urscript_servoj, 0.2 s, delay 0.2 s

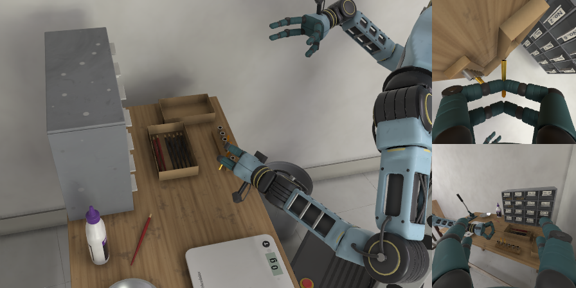R joints -1 27 0 130 95 -61 49, 419 -71 291, 32 95 -7, 94 -32 -10, 112, tips 19 -66 131, 19 66 131, -19 66 131, -19 -66 131. L joints -36 47 -6 122 -102 -4 0, 443 226 87, 89 -40 -20, 42 59 69, 0, tips 19 5 109, 19 -6 109, -19 -5 108, -19 5 108. Torso joints 633. Camera 74 1037 957, 32 -65 -69, -87 -49 6
servoj([-0.0156, 0.4627, -0.0023, 2.2729, 1.6501, -1.0713, 0.8504]) # right
rq_move(0) # right
set_thumb([0.019, -0.066, 0.131]) # right
set_index([0.019, 0.066, 0.131]) # right
set_middle([-0.019, 0.066, 0.131]) # right
set_ring([-0.019, -0.066, 0.131]) # right
servoj([-0.6220, 0.8136, -0.1042, 2.1277, -1.7734, -0.0747, 0.0077]) # left
rq_move(255) # left
set_thumb([0.019, 0.005, 0.109]) # left
set_index([0.019, -0.006, 0.109]) # left
set_middle([-0.019, -0.005, 0.108]) # left
set_ring([-0.019, 0.005, 0.108]) # left
set_torso([0.633])

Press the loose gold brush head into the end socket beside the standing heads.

servoj([-0.0163, 0.4624, -0.0020, 2.2731, 1.6503, -1.0710, 0.8494]) # right
servoj([-0.5611, 0.5428, -0.2871, 2.1100, -1.7348, -0.3634, 0.1863]) # left
set_thumb([0.019, -0.006, 0.098]) # left
set_index([0.019, 0.010, 0.093]) # left
set_middle([-0.019, 0.010, 0.094]) # left
set_ring([-0.019, -0.011, 0.093]) # left
